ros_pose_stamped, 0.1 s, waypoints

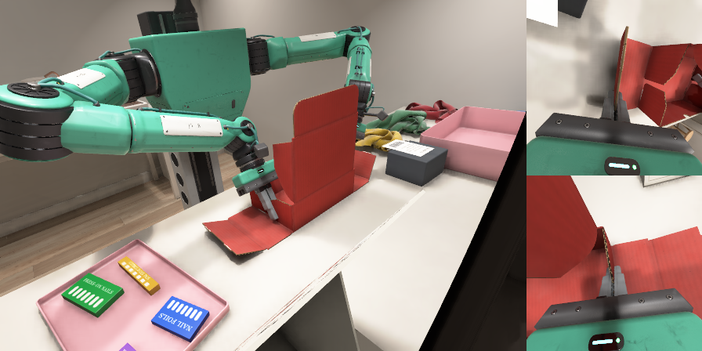R 540 -120 803, 56 -2 -83, -4 -100 0, 2. L 506 208 815, 11 -44 -89, -7 -90 43, 3. Base. Camera 940 -463 1184, -69 55 -46, 66 75 -9
right_pose: {position: {x: 0.5397, y: -0.1201, z: 0.8031}, orientation: {x: 0.956, y: -0.018, z: 0.291, w: 0.004}}
right_gripper: {position: 0.0025}
left_pose: {position: {x: 0.5055, y: 0.2082, z: 0.8152}, orientation: {x: 0.973, y: -0.023, z: 0.059, w: 0.223}}
left_gripper: {position: 0.0031}
base: {forward: 0.0000, left: 0.0000, turn_left: 0.000}

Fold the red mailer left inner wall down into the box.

right_pose: {position: {x: 0.5405, y: -0.1234, z: 0.7904}, orientation: {x: 0.952, y: -0.022, z: 0.304, w: 0.009}}
right_gripper: {position: 0.0000}
left_pose: {position: {x: 0.5063, y: 0.2040, z: 0.8320}, orientation: {x: 0.983, y: -0.029, z: 0.063, w: 0.171}}
left_gripper: {position: 0.0004}
base: {forward: -0.0001, left: -0.0001, turn_left: -0.001}
